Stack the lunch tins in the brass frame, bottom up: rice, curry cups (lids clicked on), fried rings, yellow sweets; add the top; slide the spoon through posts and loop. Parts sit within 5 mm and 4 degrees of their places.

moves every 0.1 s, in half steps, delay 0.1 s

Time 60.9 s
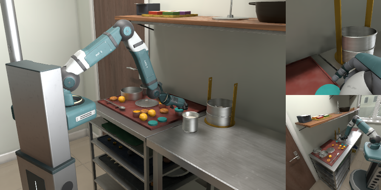C518 R549641625519572567596500473042t515508624i515586626m506543574e478525579

hold
hold
Rt500507500i500497500
hold
Ri500497500
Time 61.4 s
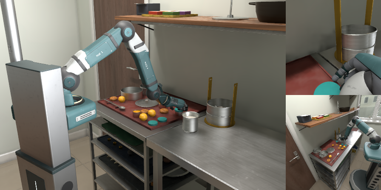C518 R549641625519572567596500473038t515511624i515584626m506543574e478525579

Rt500504500i500496500
Rt500498500i500496500
Ri500496500
Ri500495500
Ri500498500
Rt500506500i500495499
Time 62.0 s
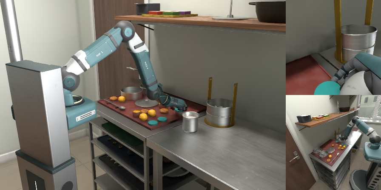C518 R549641625519572567596500473034t515512624i515578626m506543574e478525579

Rt501512499i501491498m500500497
Rt501515499i501487498
Rt501514498m500500497
Rt500514498i501487498m500500497
Rm500500497
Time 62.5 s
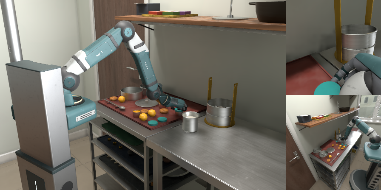C518 R549641625519572567596500473030t515515624i515577625m506544570e478526579

Rm500500497
R500496500t501513498m500500497
R503482499
R508464494500502500500m500500497
R521450486500504500500
R535442476500506500500m500500497
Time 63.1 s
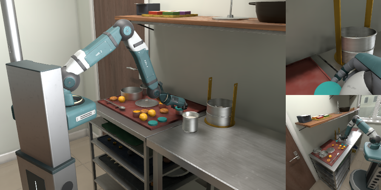C518 R551636624520572567596500472030t515515624i515577625m506544566e476521576

R549436467500510500500
R557434462500510500500
R563436455501512498500m500501499
R566440454500512500500
R573448457500512500500
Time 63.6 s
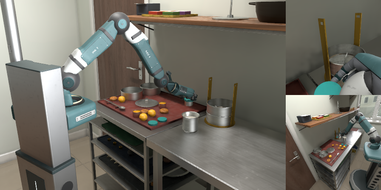C518 R565619615526571565593500463030t515515624i515577625m506544563e473514568

R580458461501512498500
R588470470501510498500
R593482478500508500500
R595494491500506500500
R596502502
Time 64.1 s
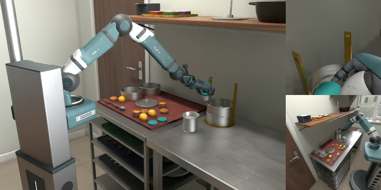C518 R590611607531571563589500455030t515515624i515577625m506545563e480522566

R589508510
R580510513501502498500
R561508512
R544506508
R522504503
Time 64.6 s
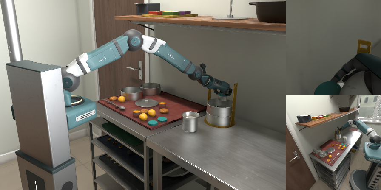C518 R608613610532571562589500454030t515515624i515577625m506545563e490538568

hold
hold
hold
hold
hold
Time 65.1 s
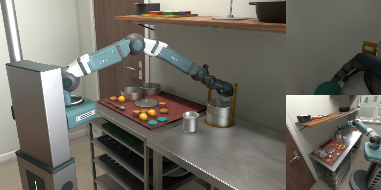C518 R610613611533571562589500454030t515515624i515577625m506545563e490539568

R499522502
R499546502
R499560502
R499556502500500500500
R500546500
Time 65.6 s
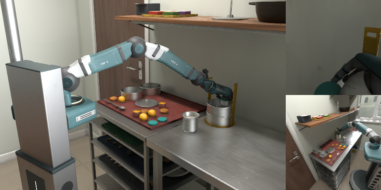C518 R610623611532571563589500454030t515515624i515577625m506545563e493545568

R500530500
R500514500
R498504499
hold
hold
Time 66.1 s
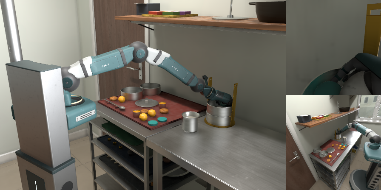C518 R610628611532571563589500454030t515515624i515576625m506545563e493548569

Rt501510499i501490499
R500500500t500503500i500497500
Rt500499500i500501500
Rt500497500i500503500
Rt500495500i500505500
R500498500t500495500i500506500m500499505
Rt500497500m500498507
Rt500499500i500502500m500498508
